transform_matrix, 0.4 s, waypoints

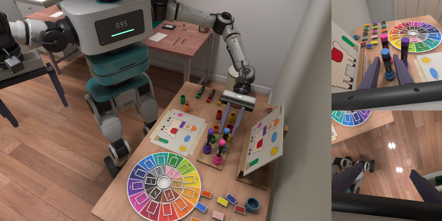R 336 -381 337, 0 0 -100, 0 -100 0, 128. L 618 156 119, 39 -77 -51, -89 -45 0, 36. Base. Camera 912 -332 759, -59 41 -70, 59 81 -2
right matrix: 1.000 -0.001 0.000 0.336 -0.001 -1.000 0.000 -0.381 0.000 0.000 -1.000 0.337; gripper: 0.128
left matrix: 0.233 -0.891 0.389 0.618 -0.456 -0.453 -0.766 0.156 0.859 0.001 -0.512 0.119; gripper: 0.036
base: 0.000 0.000 0.000

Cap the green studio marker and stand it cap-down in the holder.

left matrix: 0.233 -0.891 0.389 0.615 -0.457 -0.453 -0.766 0.160 0.859 0.001 -0.513 0.121; gripper: 0.038
